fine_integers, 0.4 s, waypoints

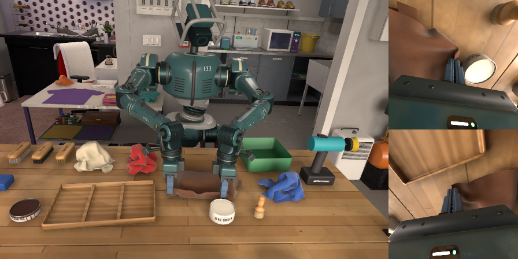R 621 -81 32, 12 0 -99, -99 1 -12, 2. L 631 99 30, 12 -1 -99, 99 -1 12, 2. Base. Camera 1350 -55 604, -90 5 -43, 3 100 6
62106,-8083,3244,-21517,21683,-1372,173,63059,9944,2990,21635,21509,1199,177,0,0,0

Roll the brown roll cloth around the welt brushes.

62896,-8051,3122,-21401,21562,-1636,22,63068,9938,3001,21630,21501,1210,181,2,-21,-1
